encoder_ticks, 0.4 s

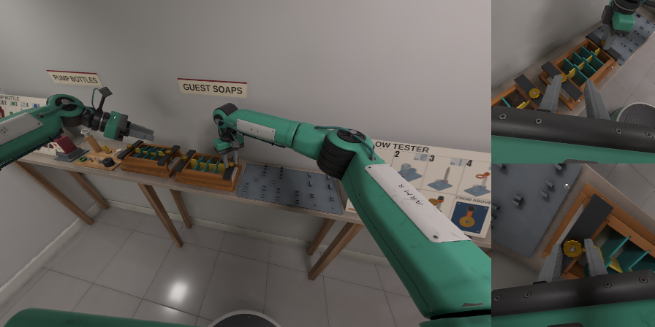R joints 91 -4 -91 57 -89 91 -154, 663 113 902, -2 -2 -100, -58 81 -1, 33. L joints 97 76 -90 94 -47 57 -53, 631 396 1043, 41 -71 -57, -87 -50 1, 33. Torso joints 550. Base. Camera 140 10 1350, 76 6 -65, 8 -100 0
3081,2000,1014,2699,1040,3082,294,33,3149,2914,1023,3113,1516,2701,1449,33,550,0,0,2048

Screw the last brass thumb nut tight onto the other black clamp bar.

3081,1999,1013,2696,1040,3083,292,24,3149,2914,1023,3113,1516,2701,1450,33,550,0,0,2048
